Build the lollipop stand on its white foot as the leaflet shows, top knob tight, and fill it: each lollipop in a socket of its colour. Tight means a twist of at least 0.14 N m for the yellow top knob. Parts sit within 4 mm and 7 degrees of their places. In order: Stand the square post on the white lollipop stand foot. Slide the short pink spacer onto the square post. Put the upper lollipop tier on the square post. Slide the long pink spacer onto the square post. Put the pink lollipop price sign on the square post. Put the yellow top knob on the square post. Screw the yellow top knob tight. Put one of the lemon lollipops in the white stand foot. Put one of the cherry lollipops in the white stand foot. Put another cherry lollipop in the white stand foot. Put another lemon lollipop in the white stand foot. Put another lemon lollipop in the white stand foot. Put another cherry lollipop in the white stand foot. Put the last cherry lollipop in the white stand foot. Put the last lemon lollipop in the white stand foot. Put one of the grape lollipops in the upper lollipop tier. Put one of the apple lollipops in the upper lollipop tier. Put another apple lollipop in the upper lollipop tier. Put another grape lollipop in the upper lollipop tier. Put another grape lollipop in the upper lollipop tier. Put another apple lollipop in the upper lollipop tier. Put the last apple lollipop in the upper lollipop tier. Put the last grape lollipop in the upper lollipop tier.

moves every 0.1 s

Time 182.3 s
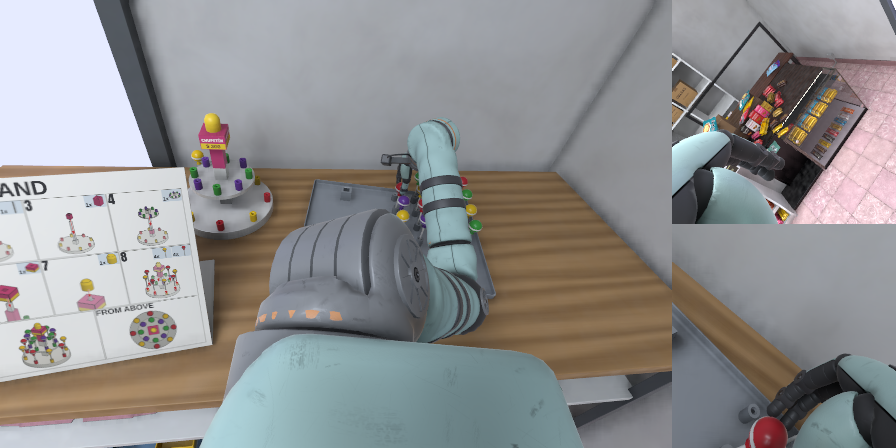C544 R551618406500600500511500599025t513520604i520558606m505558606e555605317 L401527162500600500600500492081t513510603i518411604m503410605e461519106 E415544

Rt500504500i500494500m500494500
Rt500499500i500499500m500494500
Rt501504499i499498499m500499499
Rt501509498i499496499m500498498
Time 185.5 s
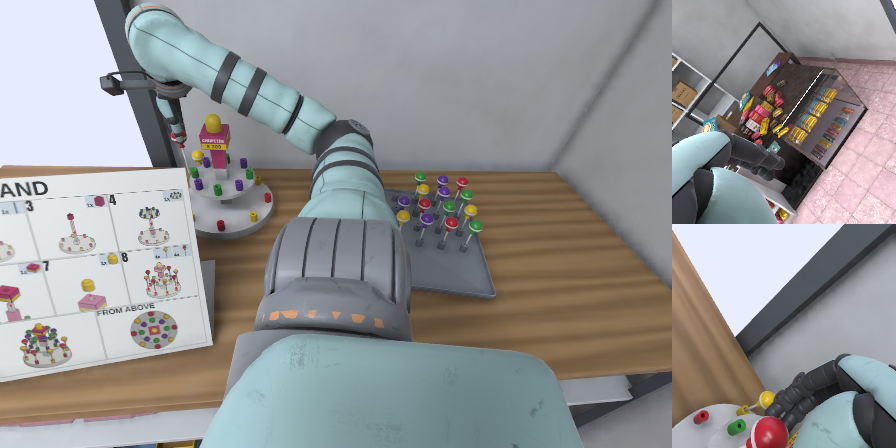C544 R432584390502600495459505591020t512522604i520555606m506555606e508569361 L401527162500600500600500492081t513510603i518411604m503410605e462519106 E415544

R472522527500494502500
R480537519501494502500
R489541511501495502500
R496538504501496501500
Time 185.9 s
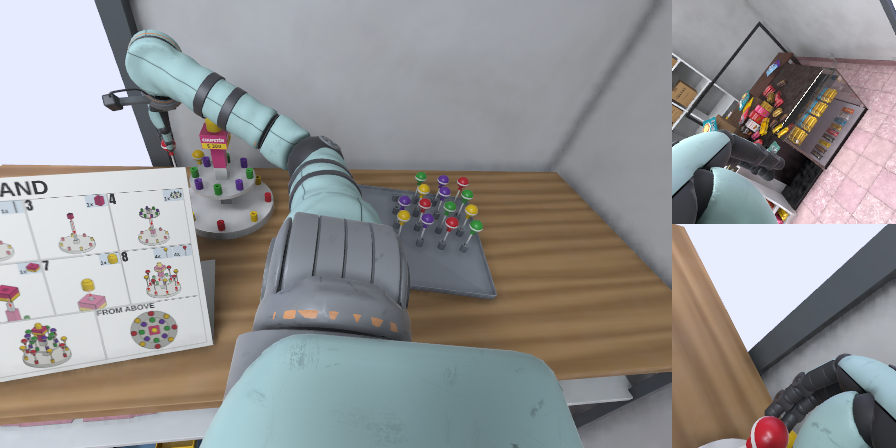C544 R423598399502600494452506588020t512522604i520555606m506555606e500577358 L401527162500600500600500492081t513510603i518411604m503410605e462519106 E415544

R500529501501497501500
R501518500
R501507499
hold
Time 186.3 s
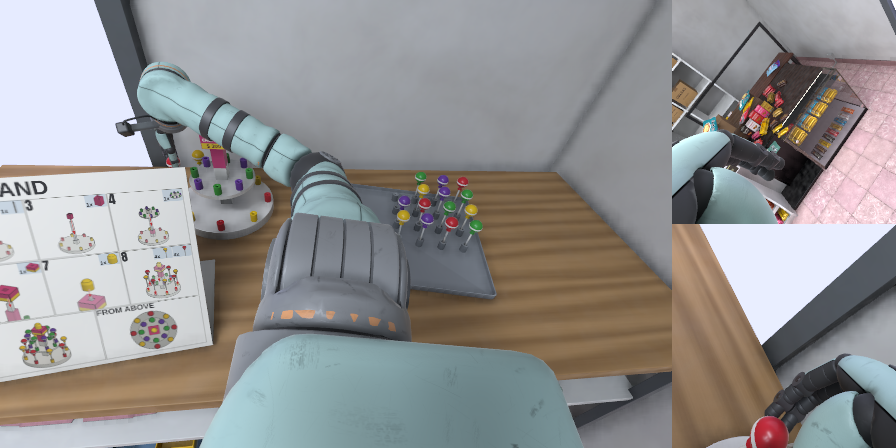C544 R422607399501600495450505586020t512522604i520555606m506555606e501582357 L401527162500600500600500492081t513510603i518411604m503410605e462519106 E415544

hold
hold
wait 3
R502498499
Rt502511497
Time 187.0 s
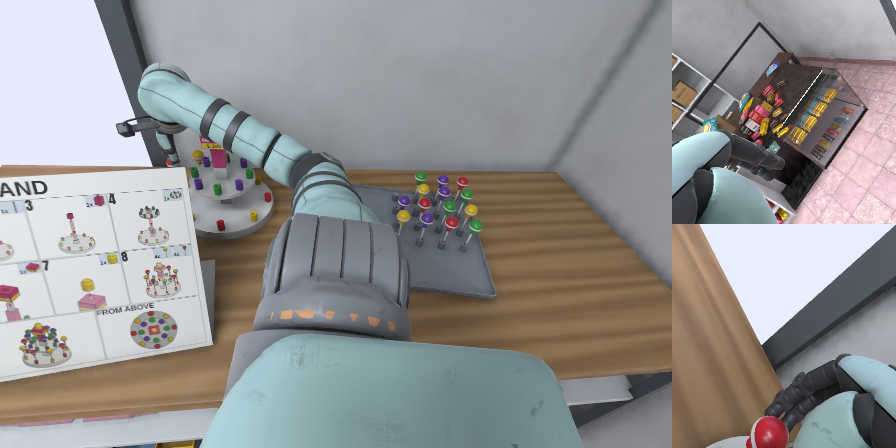C544 R423607399501600495450505586020t512522604i520555606m506555606e502582357 L401527162500600500600500492081t513510603i518411604m503410605e462519106 E415544

hold
hold
R501499500501500500500
R501499500502500501500
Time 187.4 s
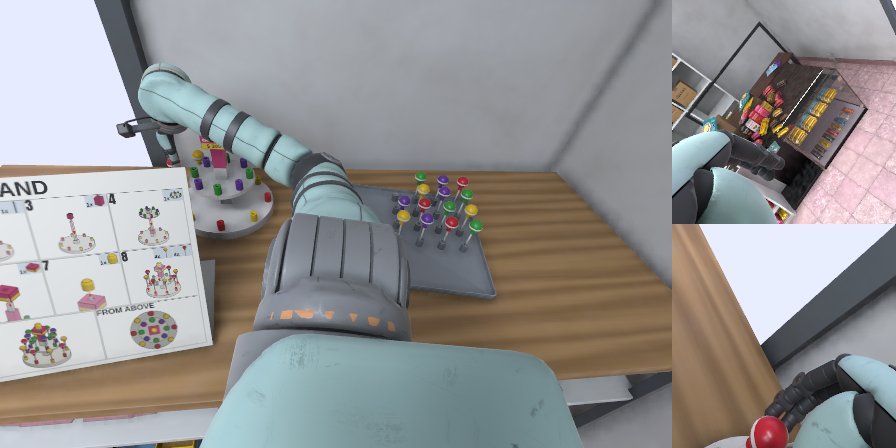C544 R423607399501600496450504586020t513522604i520555606m506554606e502582357 L401527162500600500600500492081t513510603i518411604m503410605e462519106 E415544

R501500500502500501500
R501502500502500501500
R501504500
R501504499
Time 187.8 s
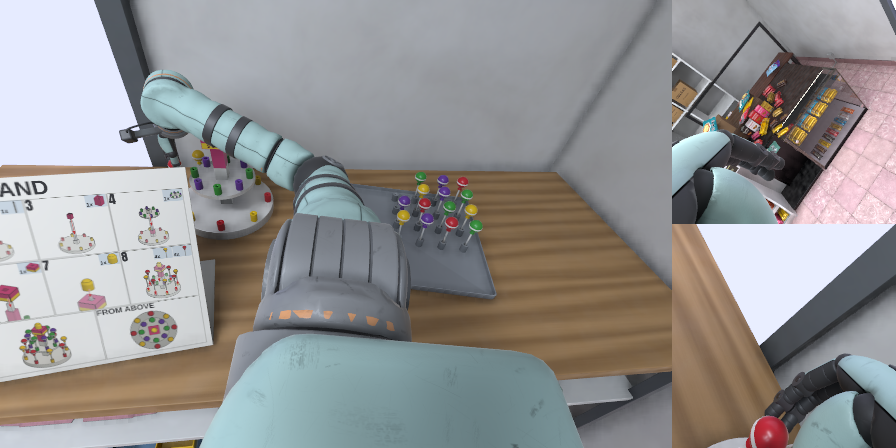C544 R422609400500600498450501586020t513522604i520555606m506554606e503583356 L401527162500600500600500492081t513510603i518411604m503410605e462519106 E415544

R501504499
R501503499
R501503499
R501504499
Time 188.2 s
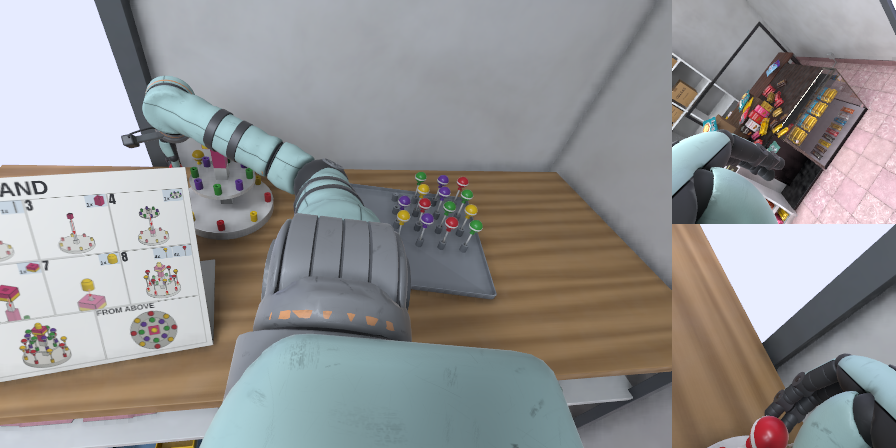C544 R423612400500600498450501586020t513522604i520555606m506554606e503584356 L401527162500600500600500492081t513510603i518411604m503410605e462519106 E415544

R501504499
R501503500
R501502500t501506499i500497499m499497499
Rt500501500i500499500m500499500
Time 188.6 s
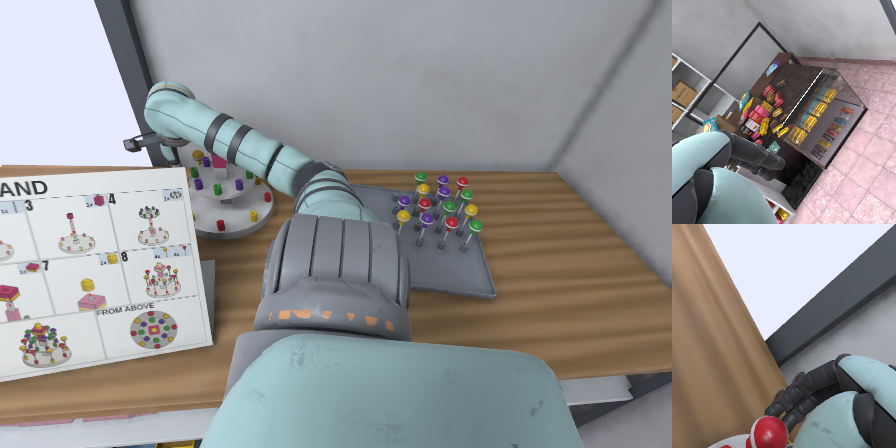C544 R422614400500600498450501586021t513521604i521555606m505554606e503585355 L401527162500600500600500492081t513510603i518411604m503410605e462519106 E415544

R501499499t500499500i500501500m500501500
Rt500499500i500502500m501502500
Rt500498500i500502500m500503500
Rt500498500i500503500m500503500
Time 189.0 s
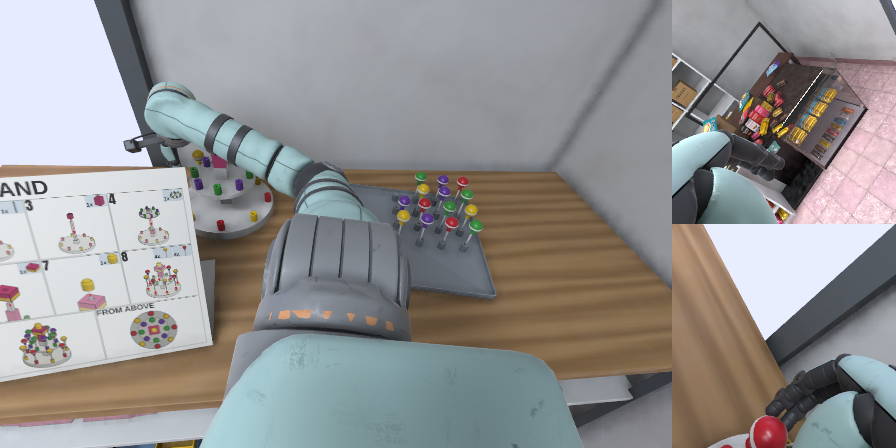C544 R422614400500600498450501586026t513519605i521558606m506557606e503585355 L401527162500600500600500492081t513510603i518411604m503410605e462519106 E415544

Rt500496500i500504500m500504500
Rt500498500i499504500m500504500
Ri499502500
Rt500501500
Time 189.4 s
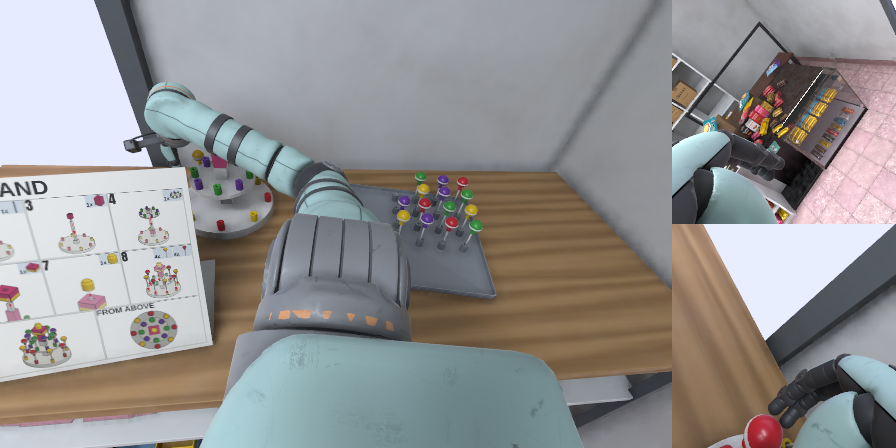C544 R422614400500600498450501586032t513517605i520561606m506561606e503585355 L401527162500600500600500492081t513510603i518411604m503410605e462519106 E415544

hold
hold
R501489499
R501479499t500498500i500501500m500501500
R502469499500500501500
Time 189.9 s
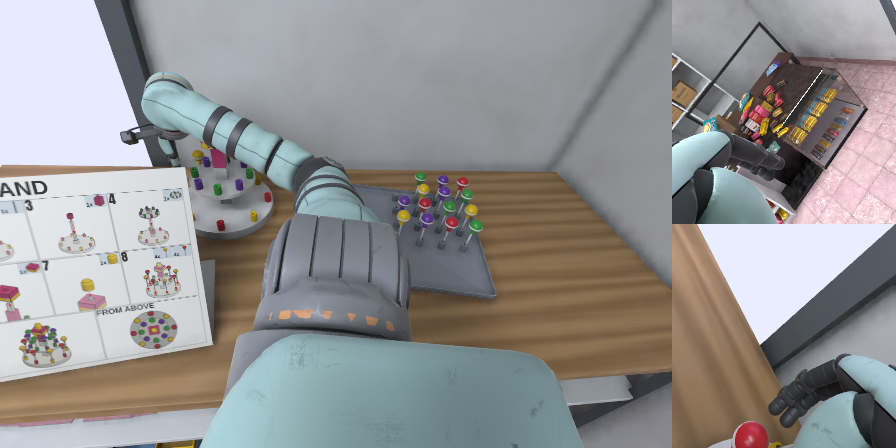C544 R423608400499600498450501586032t513517605i520562606m506562606e503584356 L401527162500600500600500492081t513510603i518411604m503410605e462519106 E415544

R503461497500499501500
R507455493501499502500
R513454487501499502500
R521463477500499502500e518491503
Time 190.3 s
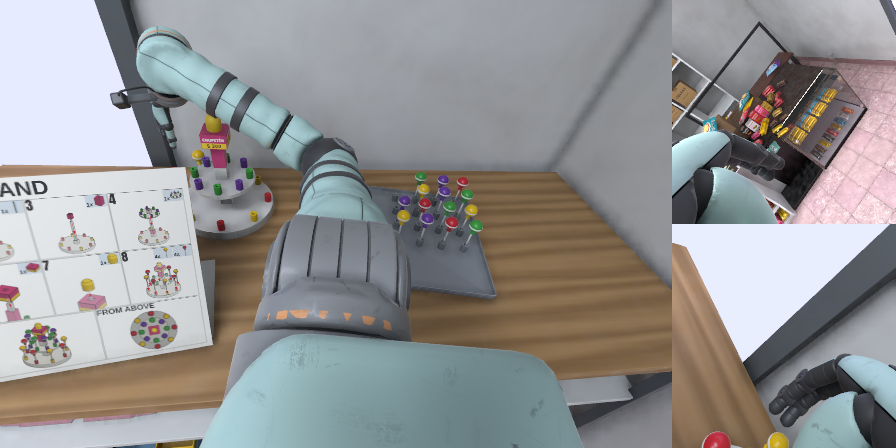C544 R426590396496600499448499586034t513516605i520562606m506562606e506576359 L401527162500600500600500492081t513510603i518411604m503410605e462519106 E415544

R529476469500499502500e526500499
R536491467500499502500e534509494
R541501469e538516490 L501499499500500501500
R547506476500499501500
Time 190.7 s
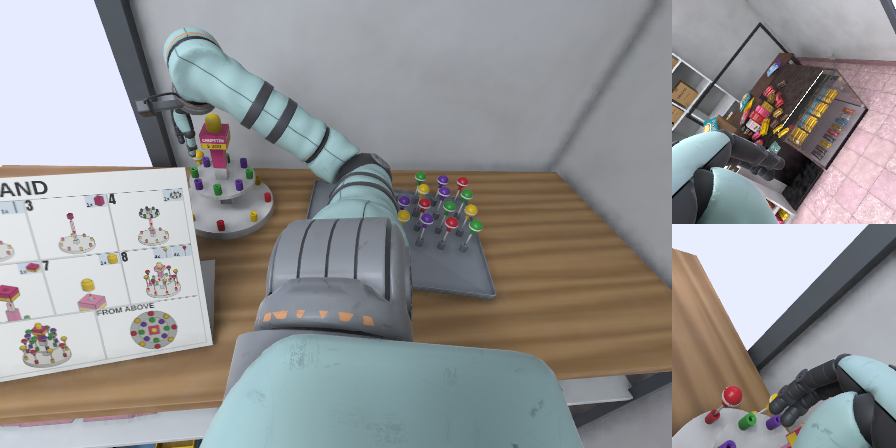C544 R442587383493600500447496585034t513516605i520562606m506562606e520580357 L401527162500600500600500492081t513510603i518411604m503410605e462519106 E415544

R550508484500499502500
R552509491499499502500
R554509496499499501500e538524470
R554509499500499501500e533525466
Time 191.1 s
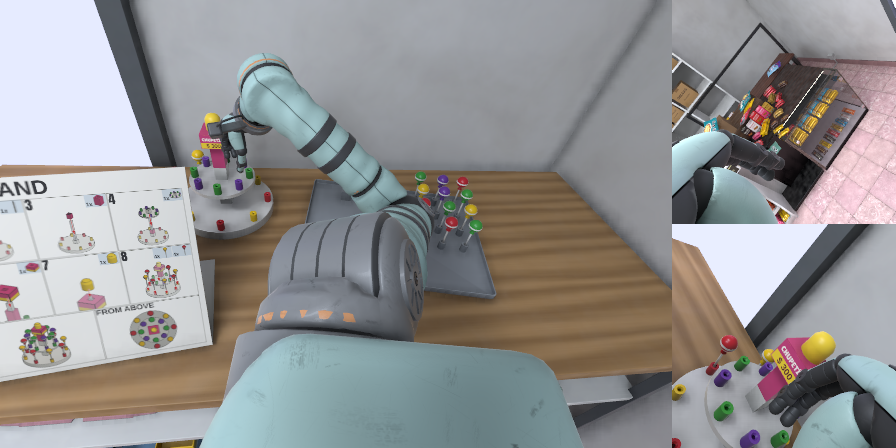C544 R464591380489599501446493584034t513516605i520562606m506562606e538591345 L401527162500600500600500492081t513510603i518411604m503410605e462519106 E415544

R554509501500499502500e529523464
R554509503500499502500e527521463
R553509504500499502500e523517464 L501498499
R553508505500499502500e519514466
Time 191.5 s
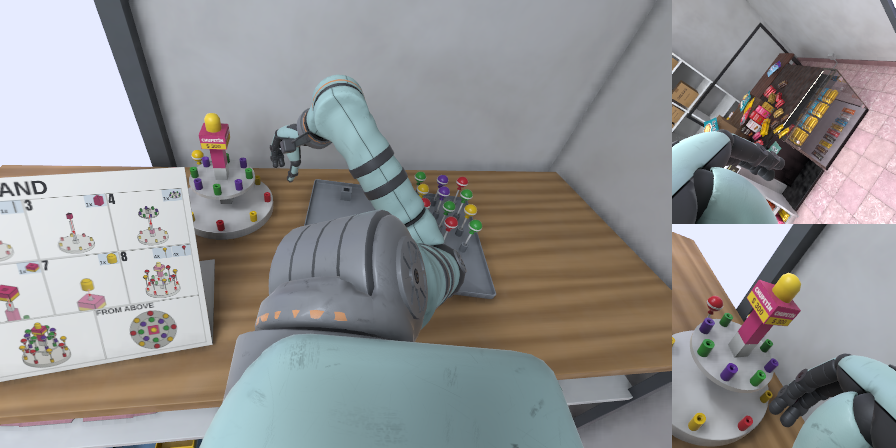C544 R487595381484599501445491583034t513516605i520562606m506562606e549601329 L401527162500600500600500492081t513510603i518411604m503410605e462519106 E415544

R554508507500499501500e515511470
R554509507500499502500e513509472
R553509507501499502500e512506474
R553508508501499502500e510503479
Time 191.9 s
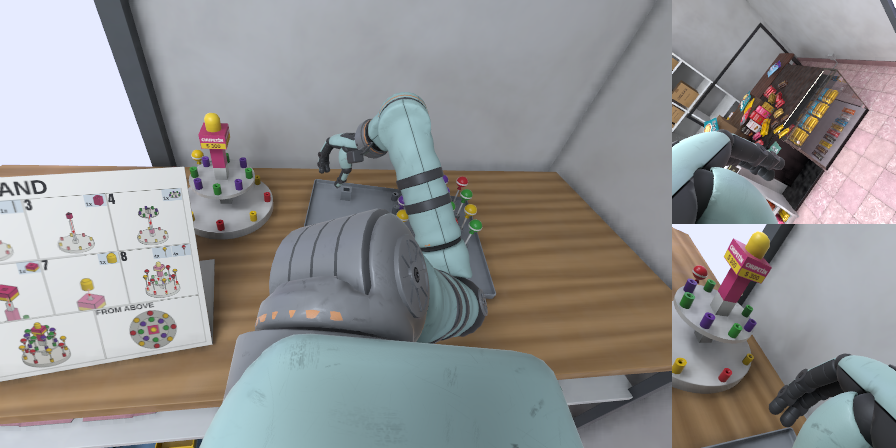C544 R510599385481598501443488581034t513516605i520562606m506562606e555605317 L401527162499600500600501492081t513510603i518411604m503410605e461519106 E415544

R553508508e508501484
R553509507500500502500e508499488
R552509507500499502500e509496491
R552508507500499502500e509494495
